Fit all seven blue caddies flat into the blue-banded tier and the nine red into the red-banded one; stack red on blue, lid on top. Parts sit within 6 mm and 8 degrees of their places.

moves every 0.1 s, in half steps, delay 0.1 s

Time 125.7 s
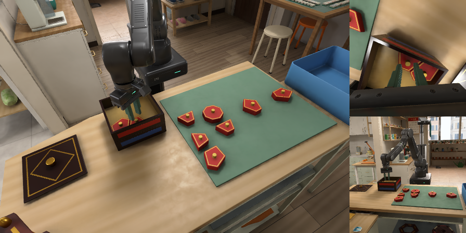C546 R461622375500600500445500416025e474510450

R557494489500488500500
R575498485500486500500
R585498484500484500500
R586498485500484500500
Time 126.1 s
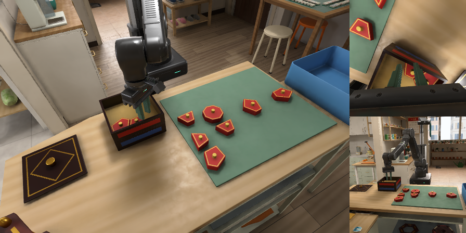C546 R474621372500600500453500412025e480512449

R588498484499484499500
R588502484499484499500
R588510484500484500500
R588526484500484500500
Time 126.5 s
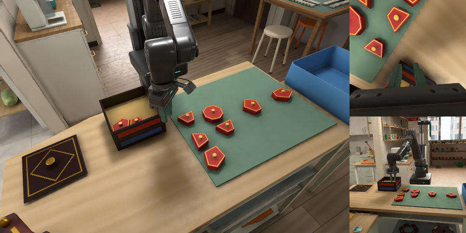C546 R494622368500600500464500407025e490515446

R588544484500484497500
R578550485500484497500
R564546488500486500500
R545534492500492500500
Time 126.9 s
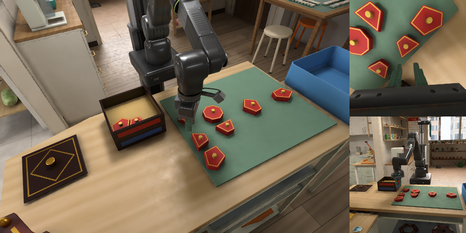C546 R512631364500600501476500403025e499523440

R528522495499496499500
R513510499
R504502501499498499500
hold
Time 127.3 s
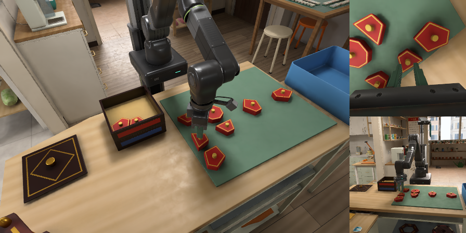C546 R517636363500600500479500402025e502525439

hold
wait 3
R499496501
hold
hold
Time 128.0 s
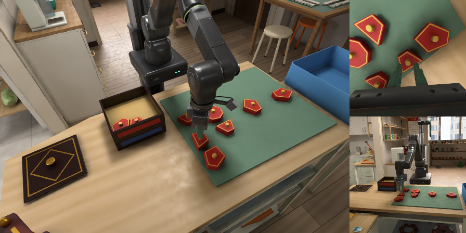C546 R517636363500600500480500402025e501525439

hold
R500506500
R500514500
R499526501
R500532503
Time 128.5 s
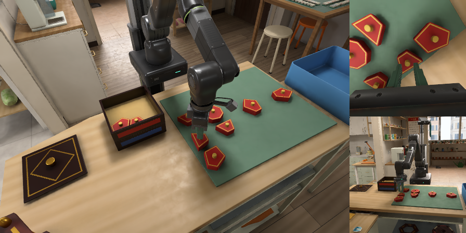C546 R517638363500600500480500402025e502527437

R500526503
R500514503
R499506501
hold
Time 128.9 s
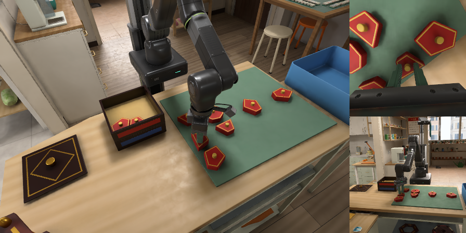C546 R517643363500600500480500402025e503528436

hold
R500498503
R500498503500500500475
hold
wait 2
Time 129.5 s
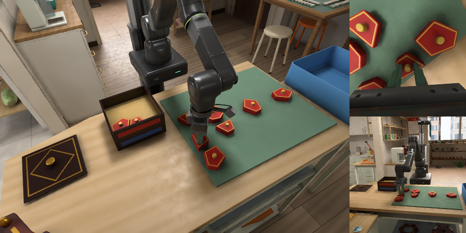C546 R517643363500600500480500402013e503528436

hold
hold
R499496501
R499488501
R500476503
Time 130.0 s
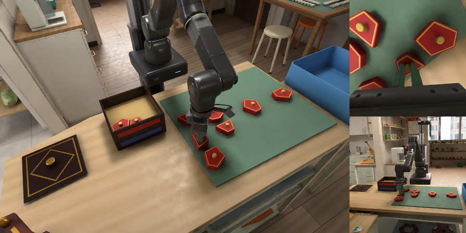C546 R517642363500600500480500402012e503528436

R500452503
R499430501
R490420504
R477420508
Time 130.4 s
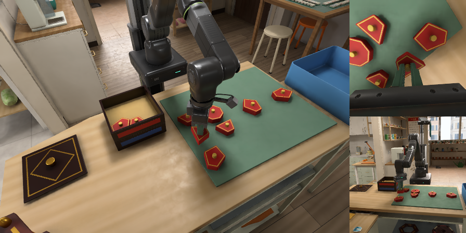C546 R516629363500600500480500402012e500522441

R453424512501498501500
R429434519501496501500
R415454522500494500500
R409472524500494500500
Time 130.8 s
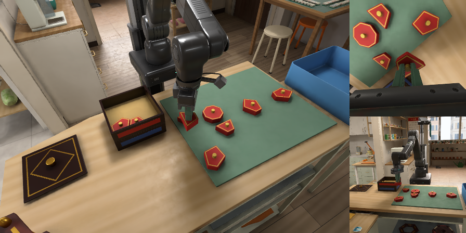C546 R502615367500600500482500402012e491514448

R409488524500496500500
R411496526500496500500
R408498526500494500500
R408498526500494503500
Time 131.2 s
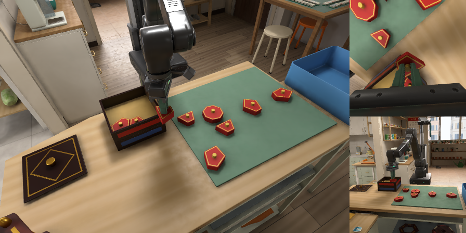C546 R485614371501600500486500401012e484510452

R408498526500496503500
R411498526500496500500
R411498526500494500500
R411500526500494500500
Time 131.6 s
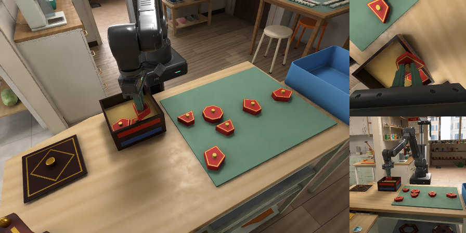C546 R462614377500600500490500400012e473507455

R409502524500494500500
R412506524
R425510523500496503500
R442514518
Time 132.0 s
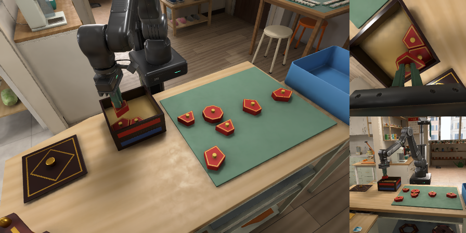C546 R443616382500600500494500400012e466507456

R462512512500498500500
R480508508
R493502504
hold
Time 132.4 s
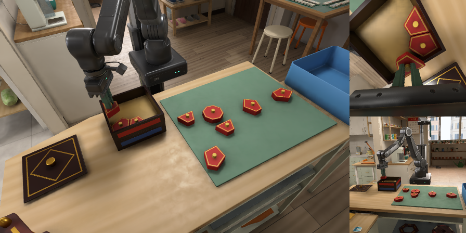C546 R437618383501600501495501400012e463507455

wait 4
R503498503
hold
R503498503
hold
hold
R501508504
R501518504
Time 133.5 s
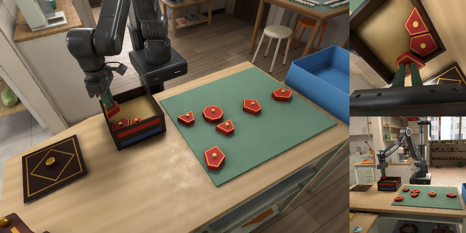C546 R437618383500600500495501400012e463508455

R500526503
R500530503
R500530500
R500530500
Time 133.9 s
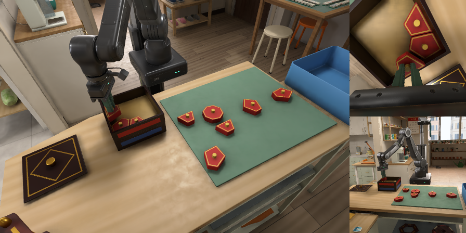C546 R437624383500600501495501400012e463510452

R500528500
R500524500
R500516500
R501508501
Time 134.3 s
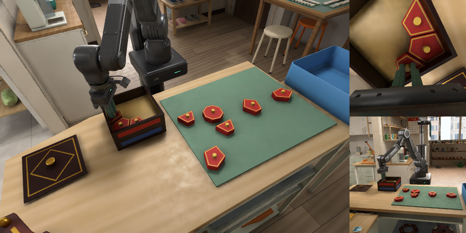C546 R437631383500600501495501400012e462512448

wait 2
R501500501
hold
R501500501500500500513
hold
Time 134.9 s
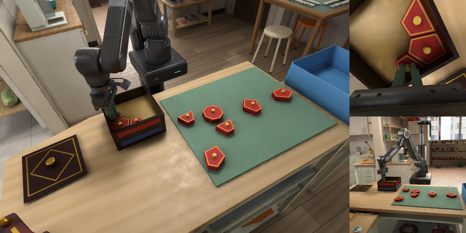C546 R437631383500600500495500400012e462512448

hold
hold
R500496503
R501488504
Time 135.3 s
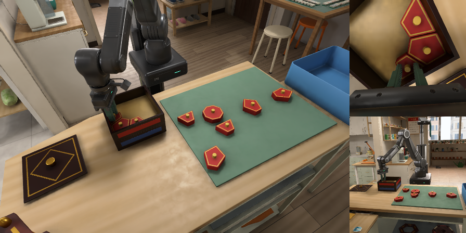C546 R437632383500600501495501400025e462512448

R501478504
R501462501
R501450501
R508460500
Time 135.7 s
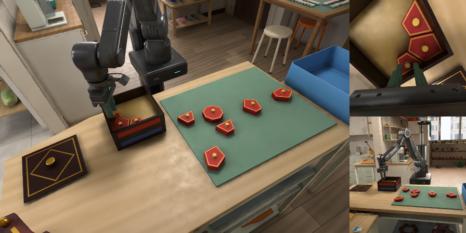C546 R437624383500600501495501400025e463510452

R523476495500502500500
R544490485500506500500
R564496474499510501500
R577498470500512500500
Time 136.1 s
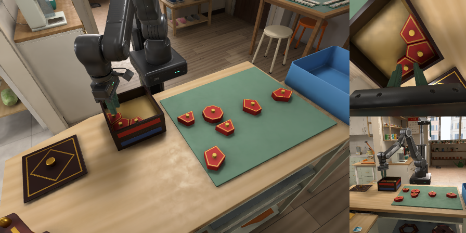C546 R446621379500600500490500400025e467509452

R582498467500512500500
R582498467500512500500
R582498467499512499500
R582500467499512499500
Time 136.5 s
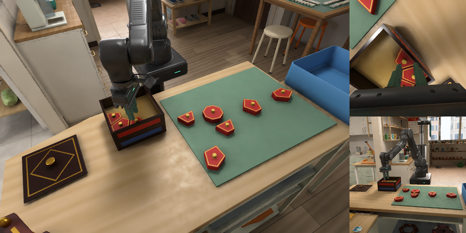C546 R464621371500600500481500402025e475512448

R582498467500512500500
R582498467500512500500
R581498468499512499500
R581498468499512499500
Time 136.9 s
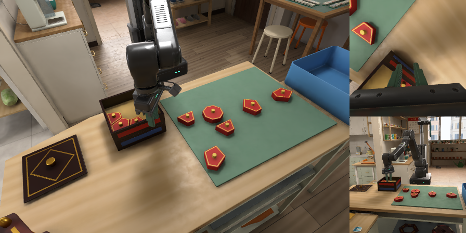C546 R482621363500600500472500404025e483516443

R582498467500512500500
R582500467500512500500
R581500466499512499500
R581506466499512499500
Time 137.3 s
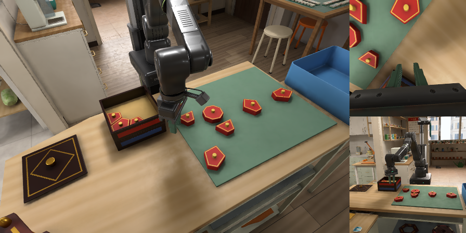C546 R501621355500600500463500407025e492522438

R582516467500512500500
R582534467500512500500
R578548468499512499500
R567550474499510499500
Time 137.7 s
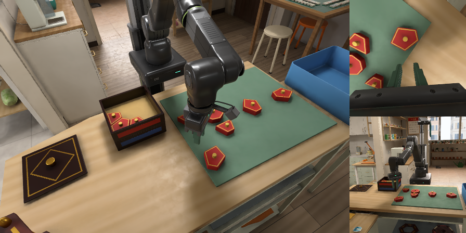C546 R519628348500600500454500411025e502533431

R553542479500508500500
R534528486
R518514493499502499500
R507504499
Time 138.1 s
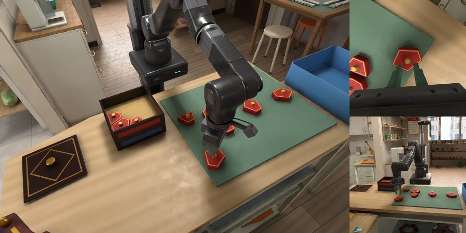C546 R527636344500600501451500413025e507541427

hold
hold
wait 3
R496498501
hold
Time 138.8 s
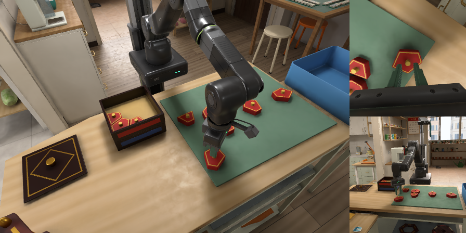C546 R527636344500600500451500413025e507541427

R499498501
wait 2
R500504503
R500514503
R501526501
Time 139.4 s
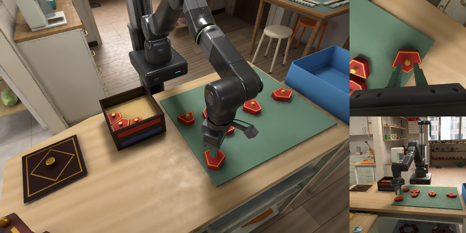C546 R527637344500600500451500413025e507542427

R501532501499500501500
R500526503
R500514503
R499504501
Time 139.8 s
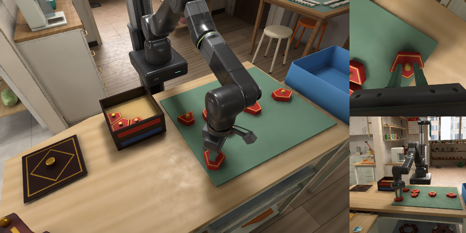C546 R527643344500600500451500413025e508544426

hold
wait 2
R500498503500500500475
hold
hold
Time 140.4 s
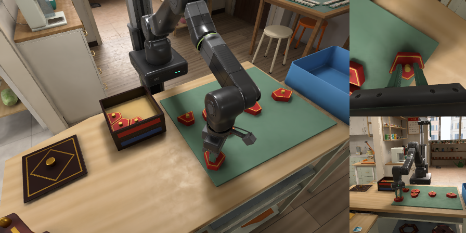C546 R527643344500600500451500413025e508544426

hold
hold
R499498501
R499494501
R499484501
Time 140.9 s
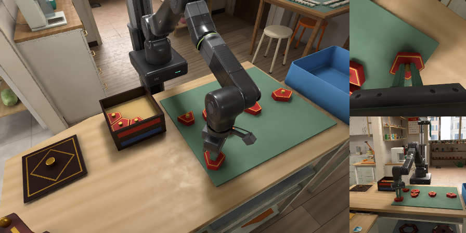C546 R527643344500600500451500413013e508544426

R499462501
R500438503
R496422507
R489420511
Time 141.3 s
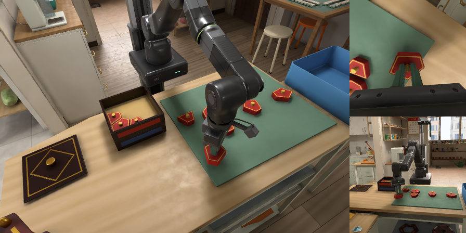C546 R527631344500600500451499413012e507538429

R474424525
R454428545
R440440559500502500500
R431460564
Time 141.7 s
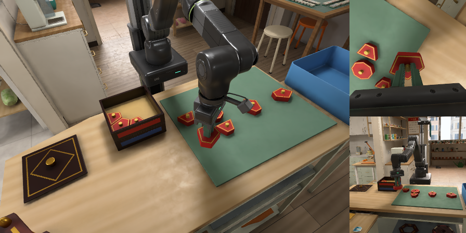C546 R518616353500600499450499413012e500525438

R430480566501502501500
R431492567
R431498567500502500500
R428498567
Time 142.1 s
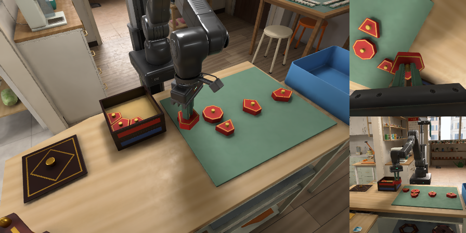C546 R502614367500600499449499414012e491513450

R428498567500502500500
R431498567501502501500
R431498567501502501500
R431498567
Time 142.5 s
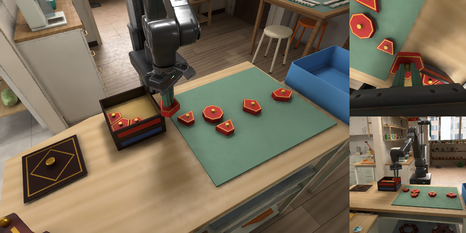C546 R487614382500600500448500415012e483505460

R428498567500502500500
R428498567
R431500567
R431504567501502501500
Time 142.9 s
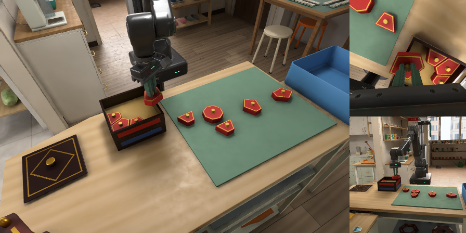C546 R471614396500600499447500415012e476500471

R437508561
R448514550
R463516536
R477510522500502500500
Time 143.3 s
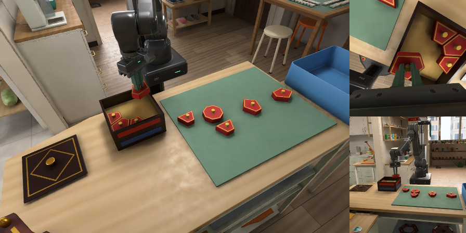C546 R459617407500600500447500415012e472498476

R490504513
hold
hold
hold
hold
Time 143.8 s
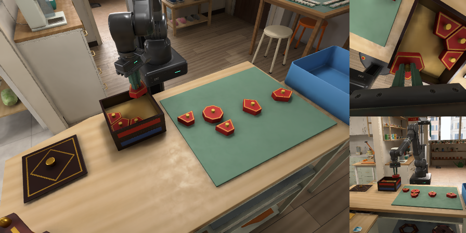C546 R458618408500600500446500416012e472498477

hold
R501500501
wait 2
R501498501
hold
R501500501
R500508500
R499518501
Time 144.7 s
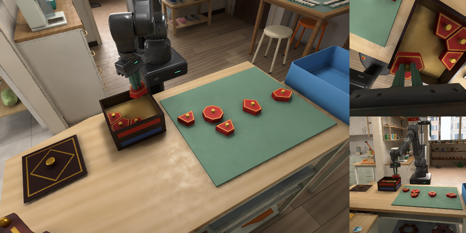C546 R458619408500600500446500416012e472498476

R500526503
R501528501499498501500
R501532501
R501532504500500500500
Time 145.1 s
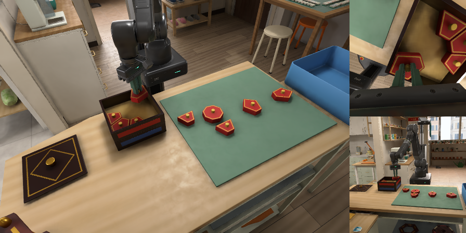C546 R458625408499600500447499415012e472500471

R500528506
R500522506
R501516504
R501510501
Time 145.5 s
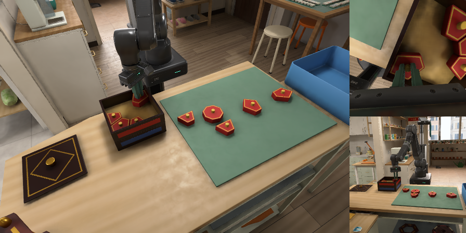C546 R458631409500600500446500416012e472501467

hold
R500500503
hold
hold
R501500501500500500513
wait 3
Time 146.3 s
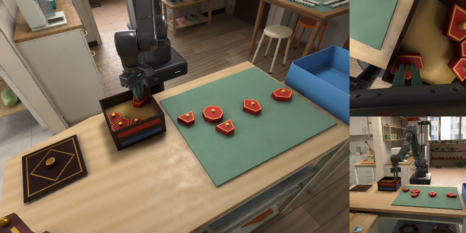C546 R458631409500600500446500416012e472501467

hold
hold
R499496501
R499490501
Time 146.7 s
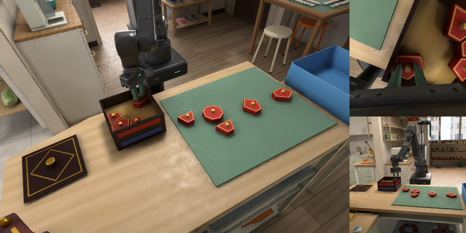C546 R458631409500600500446500416026e472501467

R501480501
R501464501
R501452501
R508458500
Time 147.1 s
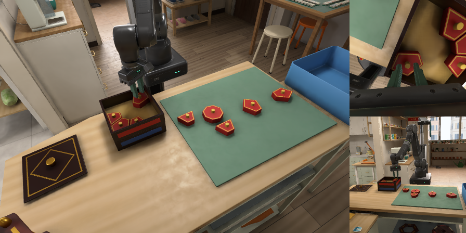C546 R458624409500600500446500416026e472499472

R523476495
R545490484
R565498475
R580500473
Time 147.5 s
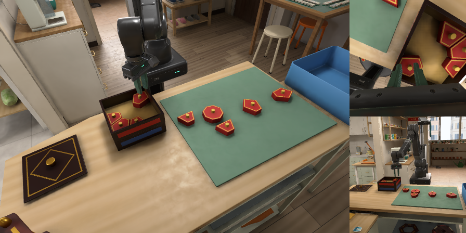C546 R465621406499600500446500416026e474499474

R585500470500498500500
R587498469
R585500470
R585498470
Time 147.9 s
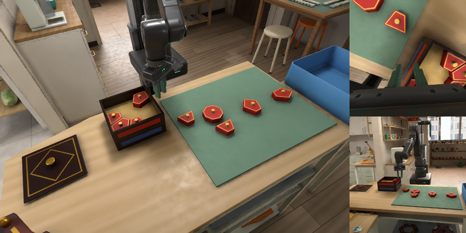C546 R487621398499600500447499415026e483502468

R585498470
R585498470
R585500470500498497500
R585500470
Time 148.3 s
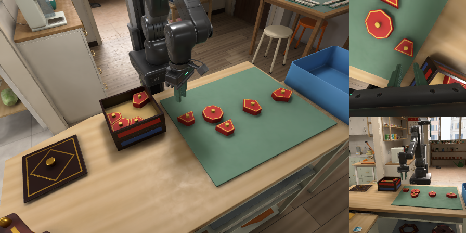C546 R506621391499600500447500415026e491505463

R585500470
R585506470
R585516470500498500500
R585534470
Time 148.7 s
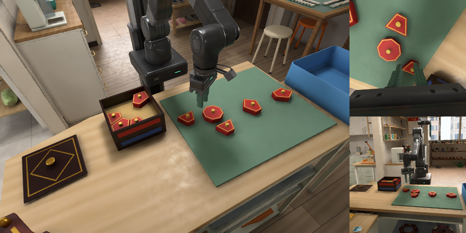C546 R525623384499600500448500414026e502512456

R582550470
R570550474
R554542481
R534528489
